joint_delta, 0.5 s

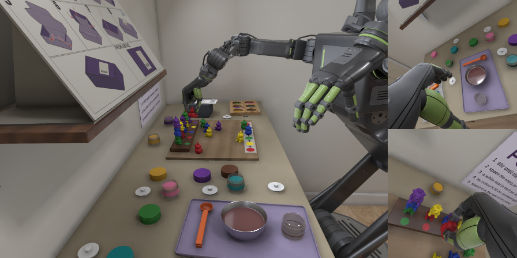R joints 98 31 -99 91 60 -85 94, 586 -159 144, 1 3 -100, 86 -51 -1, 7, tips 15 33 124, 15 65 125, 6 45 64, -10 42 57, -22 41 52. L joints 36 86 -4 118 84 -88 28, 397 400 273, 0 0 -100, -100 0 0, 96, tips 15 12 123, 21 -106 124, 4 -106 125, -13 -107 122, -28 -104 102. Torso joints 349. Base. Camera 714 834 458, -12 -92 -37, -99 15 -6

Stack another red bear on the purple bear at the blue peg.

R496429491294532403621493t501506498i501493498m500499501r500500500l500500500 L507497498500499494500500 T499 B500500500
